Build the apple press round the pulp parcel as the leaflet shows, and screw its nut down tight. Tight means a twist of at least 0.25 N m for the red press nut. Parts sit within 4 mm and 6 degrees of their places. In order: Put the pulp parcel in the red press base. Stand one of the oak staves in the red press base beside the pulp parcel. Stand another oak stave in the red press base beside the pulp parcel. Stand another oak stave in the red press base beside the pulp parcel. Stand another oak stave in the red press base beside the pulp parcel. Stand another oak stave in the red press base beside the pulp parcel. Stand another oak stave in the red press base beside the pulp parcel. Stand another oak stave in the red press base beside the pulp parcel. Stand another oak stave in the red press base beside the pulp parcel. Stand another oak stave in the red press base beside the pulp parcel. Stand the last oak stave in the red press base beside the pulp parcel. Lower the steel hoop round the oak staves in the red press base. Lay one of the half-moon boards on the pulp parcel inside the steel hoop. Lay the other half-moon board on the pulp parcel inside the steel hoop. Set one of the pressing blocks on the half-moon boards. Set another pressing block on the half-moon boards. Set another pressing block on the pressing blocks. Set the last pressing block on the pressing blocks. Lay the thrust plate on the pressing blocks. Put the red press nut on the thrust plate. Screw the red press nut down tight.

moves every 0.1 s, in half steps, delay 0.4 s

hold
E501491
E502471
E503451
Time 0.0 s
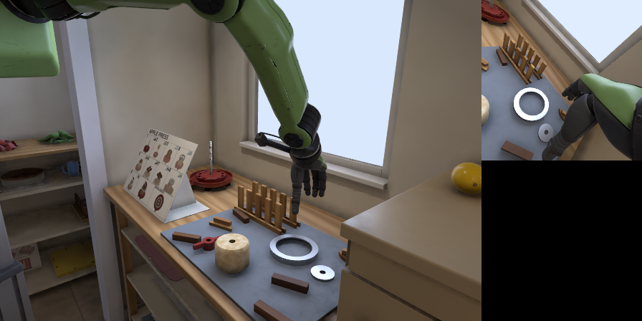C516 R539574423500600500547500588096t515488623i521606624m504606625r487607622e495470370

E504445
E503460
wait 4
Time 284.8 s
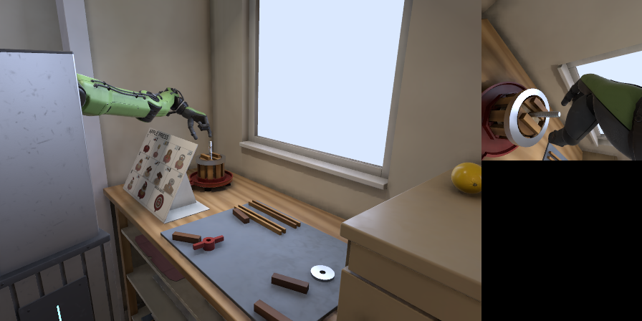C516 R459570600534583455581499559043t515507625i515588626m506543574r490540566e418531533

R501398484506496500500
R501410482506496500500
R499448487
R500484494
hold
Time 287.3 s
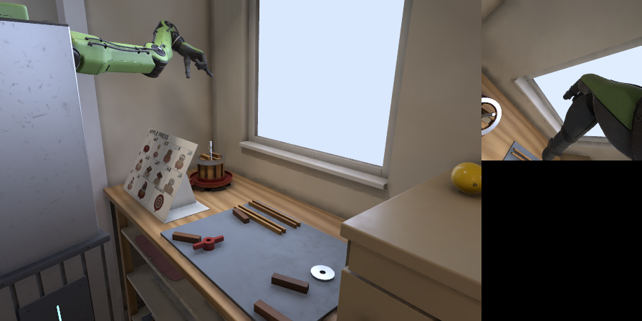C516 R459507596535585460579496562069t515488623i515601625m506543574r490540566e426493531

B500500499
R498498499 B500500494
B500500486
B500500477
R505500497 B500500469
B500500462
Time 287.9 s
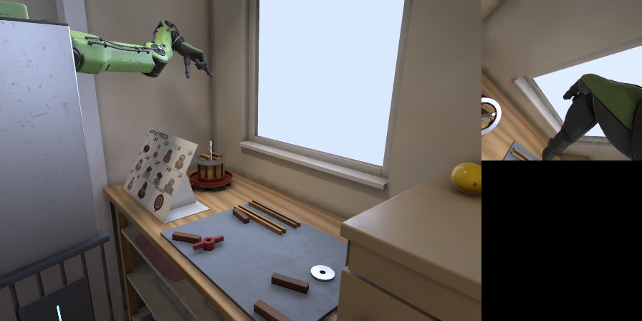C516 R459507596535585460579496562069t515488623i515601625m506543574r490540566e426493531

B500500455
B500500448
R500498498 B500500442
R502498498 B500500436
B500500431
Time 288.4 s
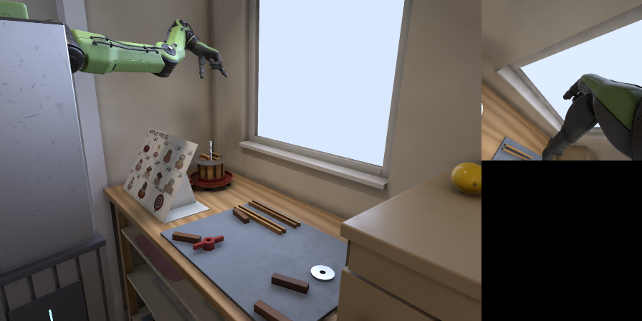C516 R478507586531585457585496553069t515488623i515601625m506543574r490540566e436493526

B500500426
B500500423
R500498498 B500500420
B500500417
B500500414
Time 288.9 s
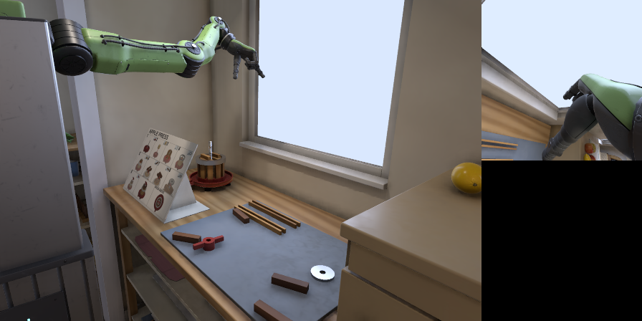C516 R514507558520585451594496533069t515488623i515601625m506543574r490540566e459493510

R499500498 B500500412
B500500412
B500500412
R497498499 B500500413
B500500414
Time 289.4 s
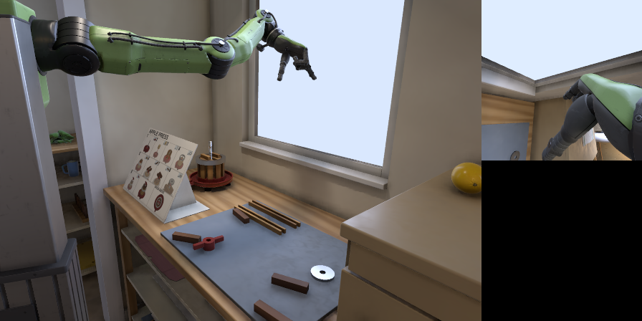C516 R551507510505585447600497504069t515488623i515601625m506543574r490540566e484493481

B500500417
B500500420
B500500424
B500500428
B500500433
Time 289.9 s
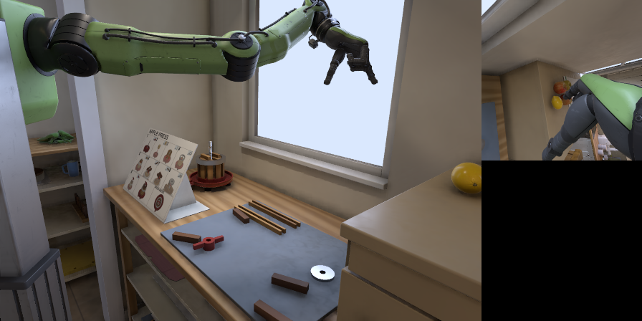C516 R573507450488585448596497472069t515488623i515601625m506543574r490540566e500493443

R497500503 B500500438
B500500444
B500500451
B500500458
R498498503 B500500464
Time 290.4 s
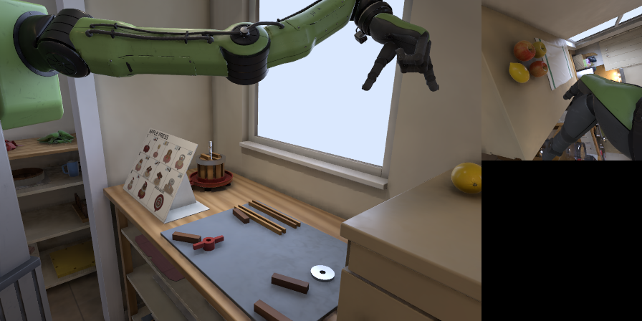C516 R576507397475585453585497448069t515488623i515601625m506543574r490540566e504493408

B500500472
B500500480
R499500502 B500500488
R500500504
hold
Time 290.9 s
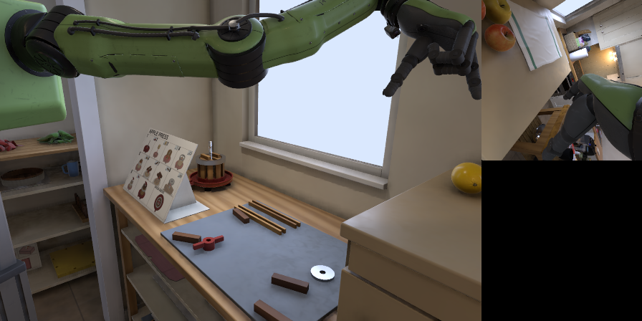C516 R571507365468585458576497435069t515488623i515601625m506543574r490540566e501493386

hold
hold
hold
R504508542494490499500
R508518586490482497500
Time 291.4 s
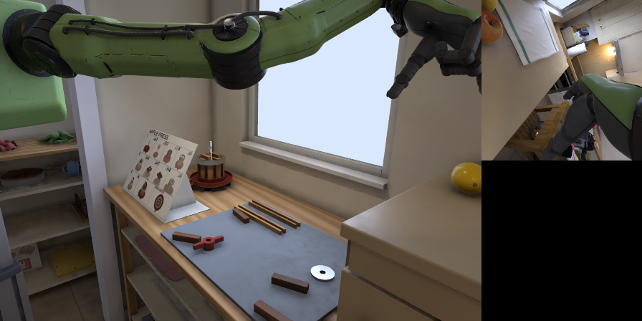C516 R569507359467585459574496433069t515488623i515601625m506543574r490540566e500493381

R508530608486476493500
R505538605486476489500
R501550596486478487500
R493560588488478488500
R484568579491480487500
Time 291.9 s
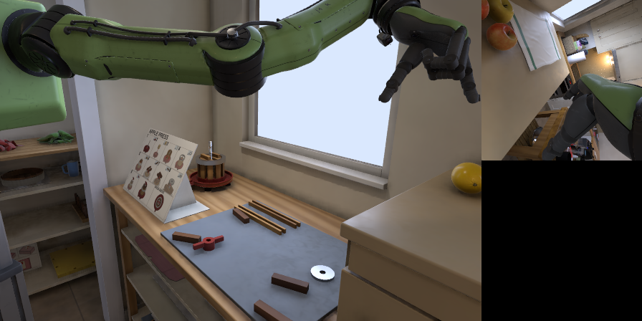C516 R570509370472583452580492440069t515488623i515601625m506543574r490540566e500496383

R478572574493480488500
R470576568494482488500
R463578562498482490500
R455580556502482492500
R450580549503482493500
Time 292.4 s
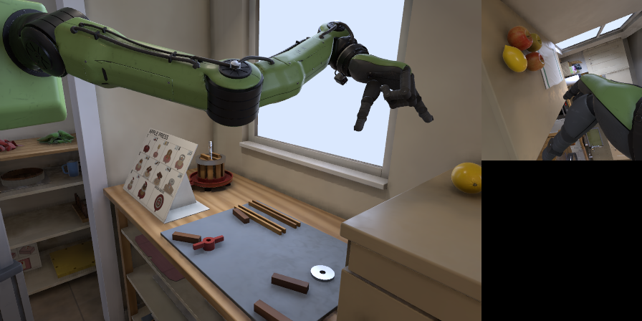C516 R569524393493579439588476459069t515488623i515601625m506543574r490540566e499509385

R446580543505484494500
R442578538508486497500
R438578532511490501500
R434578526513492502500
R431578518513496502500
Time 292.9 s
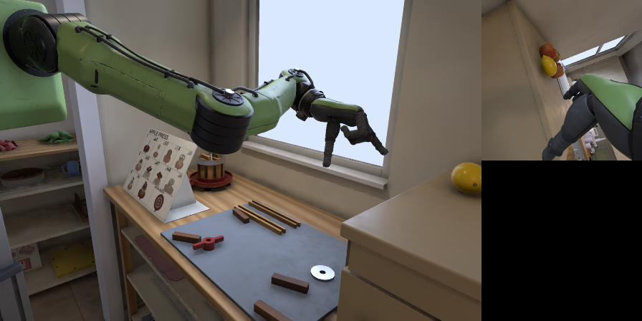C516 R559544408510578438591467474069t515488623i515601625m506543574r490540566e493520381

R432576512513498504500
R437582505514504507500
R446586501515510510500
R463594498514514513500
R482600500513516515500
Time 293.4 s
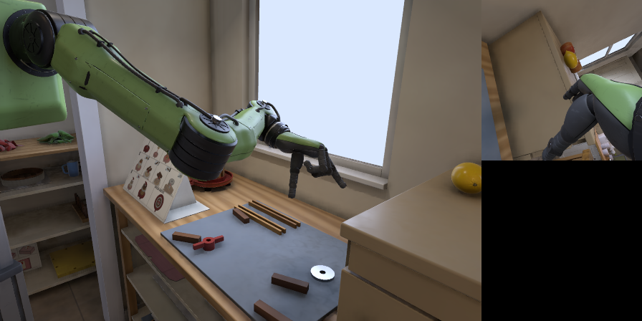C516 R542565414515584447593469478069t515488623i515601625m506543574r490540566e486530376

R497604501513516515500
R505604503512516517500
R505604504508516520500
R500598504507514519500
R498562504506508512500
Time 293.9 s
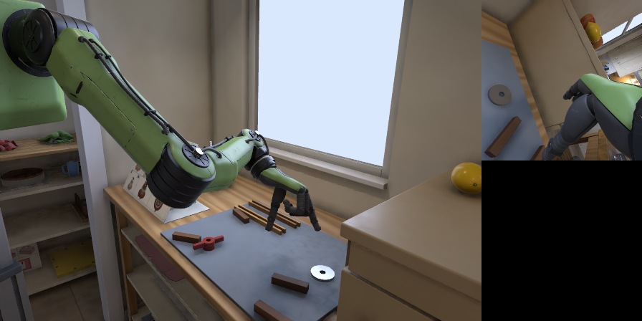C516 R532589414501590457592483466069t515488623i515601625m506543574r490540566e477541375

R499522502
hold
hold
hold
hold
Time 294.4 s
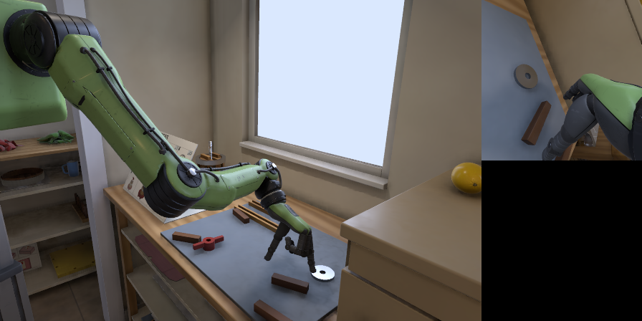C516 R532611415484592463589497455069t515488623i515601625m506543574r490540566e471552386

hold
R500498500
hold
hold
hold
R500526500505500498500
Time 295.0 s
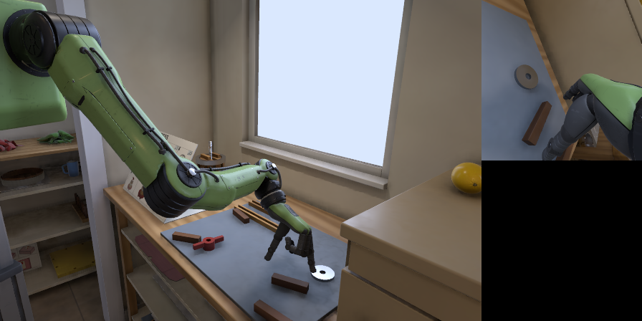C516 R532611415484592464589497455069t515488623i515601625m506543574r490540566e471552386

R500550500510500498500
R498554499512500499500
R500540500510500498500t500502500i500503499
R497532501507500499500
R498524499504500500500t500501500
R500514500503500499500
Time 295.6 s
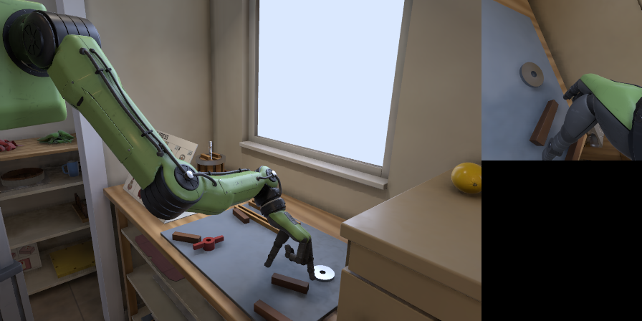C516 R532617415485593468589499455069t515488623i515601625m506543574r490540566e470553387

hold
hold
Rt500508501i500497500
Rt500509501i500496500
Ri500501500
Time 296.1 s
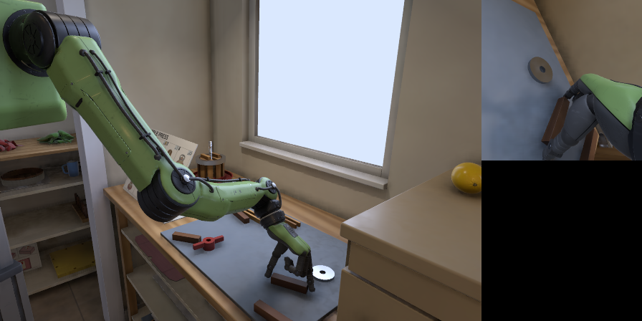C516 R532624415485595472589500455067t515490623i515601625m506543574r490540566e468554387

Rt500506502i500498501
Rt500511503i500492502m500500497r500501498
Rt500515502i500484503r500500497
Rm500500497
Rm500500497r500500497
Ri500487503m500500497r500500497
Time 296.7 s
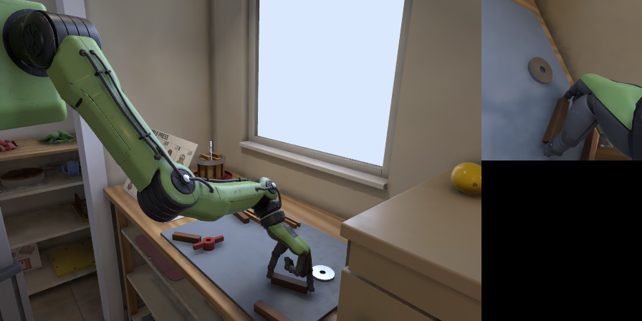C516 R532624415486595472589500455062t515495624i515600625m506543574r490540566e468554387

Rm500500497
Rm500500497r500500497
R497498501
R497486501498500499500m500500497r500501497
R502466501496500498500
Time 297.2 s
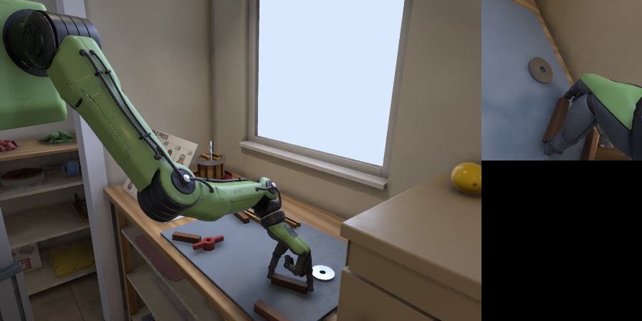C516 R532623415486595472589500455060t515496625i515599626m506544569r490540561e468554387

R514436502492498494500t500516502m500501497
R525412503490498493500r500501499
R538402505488498492500
R544400506487500494500
R547400505489500495500r499501499
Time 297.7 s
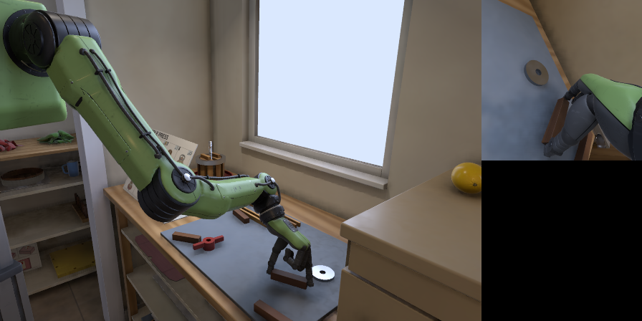C516 R532619415487595470589498455061t515495624i515597626m506544565r490541557e469554386

R547400503489502495500
R548402501491502496500
R549402499492504498500
R549402499
R549400499497504501500
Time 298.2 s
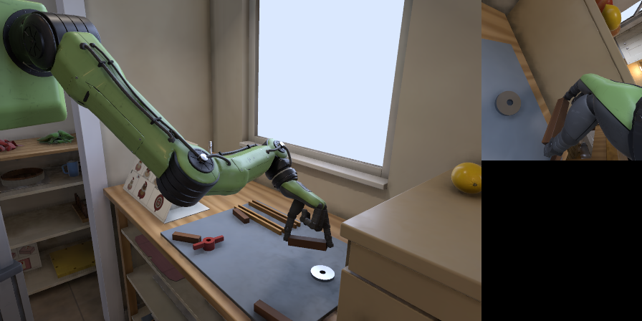C516 R543593416494592461589488457061t515494624i515597626m506545563r490543556e478546386

R548400497499504502500
R547400494501504503500
R546400491504504502500
R544398488505504503500
R543398485507502503500
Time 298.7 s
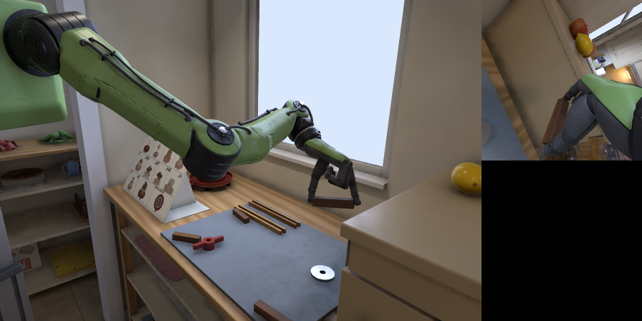C516 R556568417493590457588485454061t515494624i515597626m506545563r489543555e488535392

R537406482510500503500
R521440488
hold
R500498500500500500500
hold
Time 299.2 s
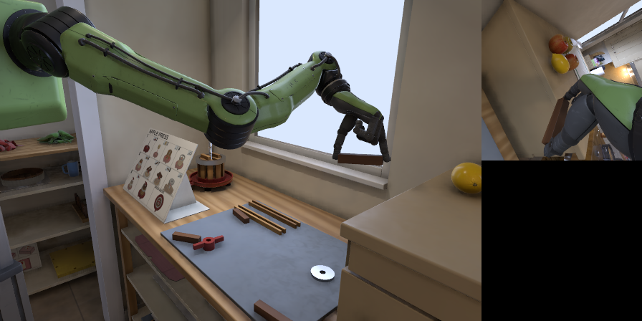C516 R568542414488592462587491451061t515494624i515597626m506545563r489543555e497522398

hold
hold
hold
hold
R499500502
hold
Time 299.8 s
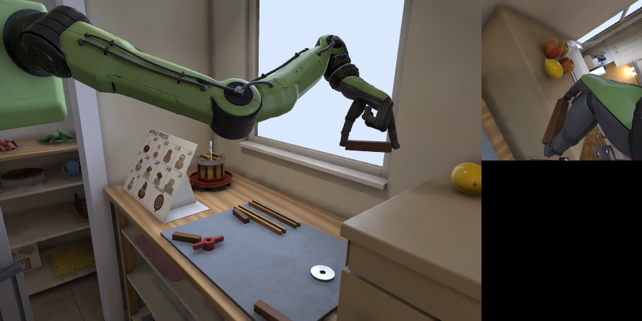C516 R569537413488592464587492451061t515494624i515597626m506545563r489543555e498518399

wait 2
B500500501
B500500507
B500500516
B500500526
R498500504 B500500534
R497500505 B500500542
B500500550
B500500557
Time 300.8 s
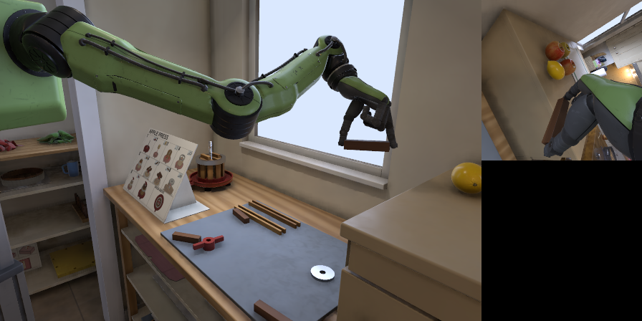C516 R569537416489593464588492453061t515494624i515597626m506545563r489543555e499518402

B500500563
B500500569
R498498503 B500500574
B500500578
B500500581
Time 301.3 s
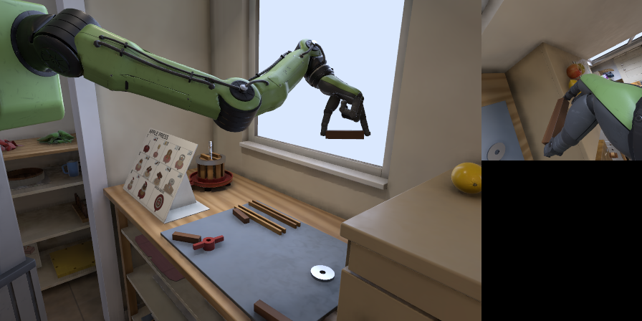C516 R566537448495593463594492467061t515494624i515597626m506545563r489543555e499518422

R499500501500500500500 B500500584
B500500586
B500500587
B500500587
B500500586
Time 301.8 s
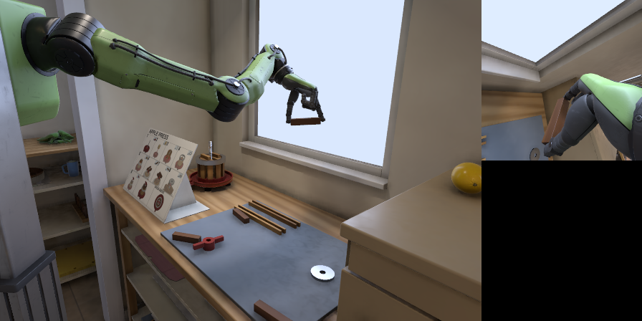C516 R549537498505593463599492493061t515494624i515597626m506545563r489543555e492518455

B500500584
B500500581
R500498500 B500500577
B500500572
B500500566
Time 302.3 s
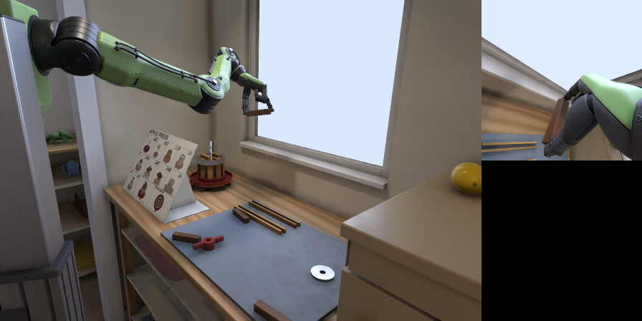C516 R514537548516593466597492524061t515494624i515597626m506545563r489543555e473518489

B500500560
B500500554
R502498498 B500500547
B500500539
B500500530
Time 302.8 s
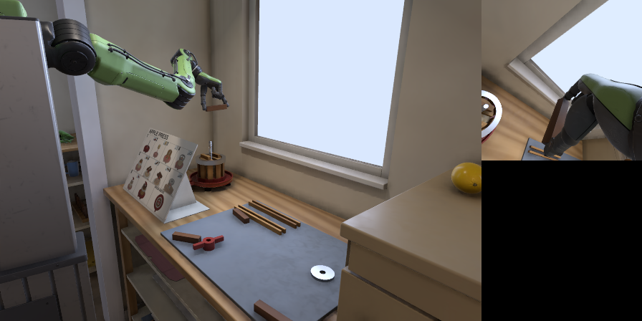C516 R473537581525593471587492550061t515494624i515597626m506545563r489543555e449518513

B500500521
R502500500 B500500513
R504500500
hold
hold
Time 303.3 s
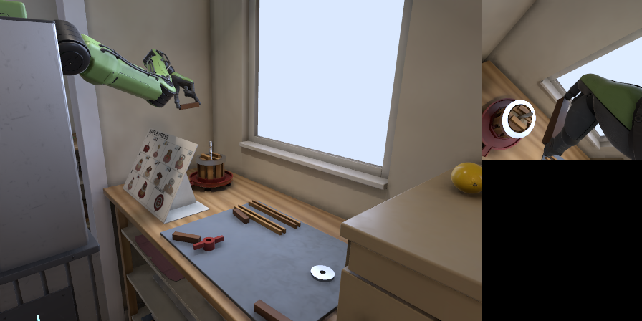C516 R446537594529592475578492562061t515494624i515597626m506545563r489543555e432518524

hold
hold
hold
R500506500e500506500
R500522500e500522500
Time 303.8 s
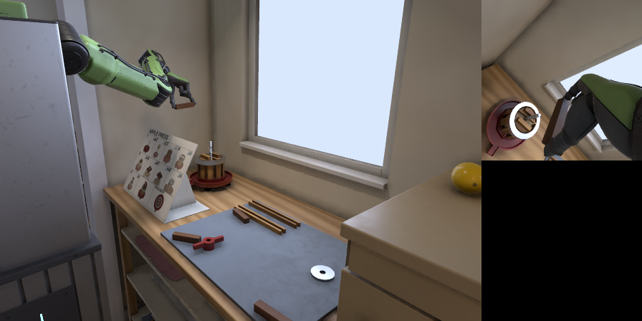C516 R441537596530592476576492564061t515494624i515597626m506545563r489543555e429518525

R500538498e500538500
R500544498e500544500
R500538500e500540500
R500524500e500526500
hold
hold
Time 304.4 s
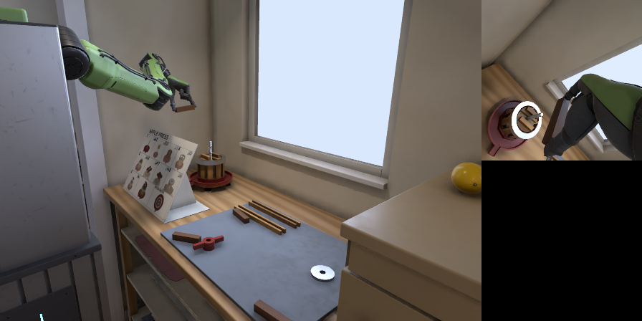C516 R441541596530593476576492564061t515494624i515597626m506545563r489543555e429522525

hold
hold
R519532512498502502500
R538564522498506504500
R550580527497506506500
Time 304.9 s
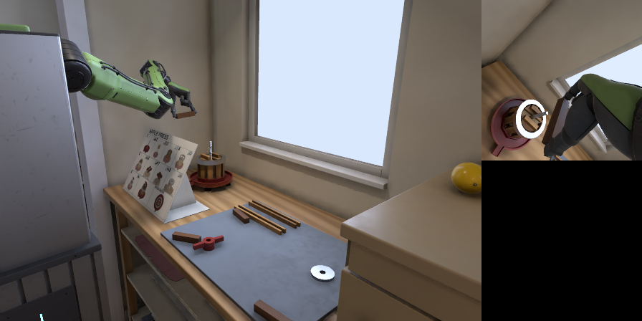C516 R441547596530593476576492564061t515494624i515597626m506545563r489543555e429528525

R552580525499504506500
R552578523501504506500
R552578519501502508500
R553578517503500510500
R549574513505500511500
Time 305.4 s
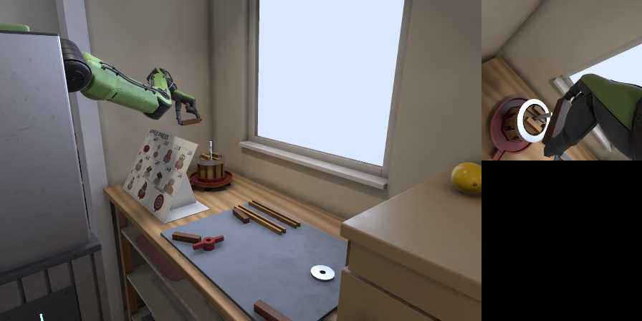C516 R447557600527593474578495562061t515495624i515597626m506545563r489543555e428529525

R531548507
hold
hold
hold
R500500500
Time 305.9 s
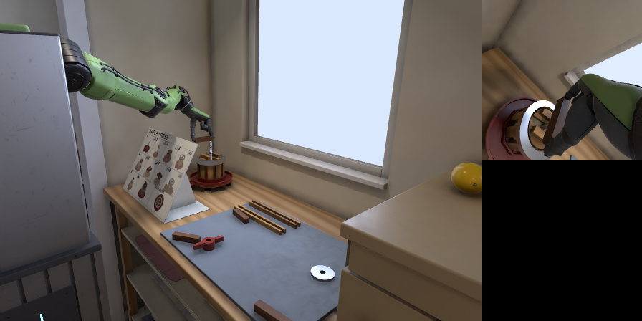C516 R460577604518595474580501561061t515495624i515597626m506545563r489543555e424527528

hold
R504512498500498498500
R507530495503498494500
R509540493503498492500
R507536493
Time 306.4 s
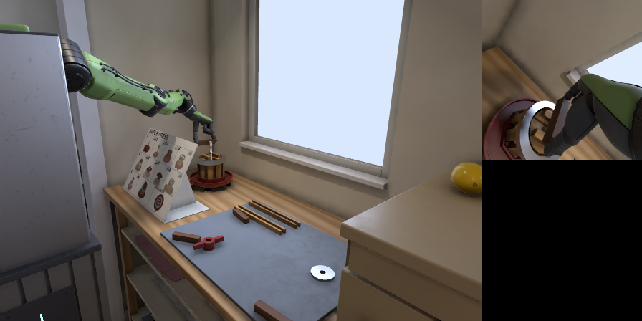C516 R462579605518595475579501561061t515495624i515597626m506545563r489543555e424527528

R505526494
R502522496502500500500
R500516498
Rt500517502i500490502
hold
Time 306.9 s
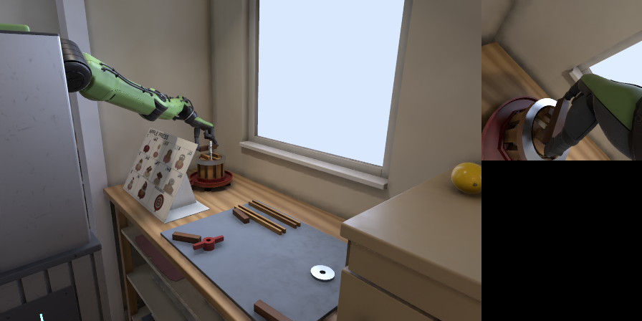C516 R464586604522595477578497562061t515494624i515597626m506545563r489543555e424530526

hold
Rt501513502i500492502
Rt500504501i500497501
Rt500499500i500501500
Rt500498500i500502500
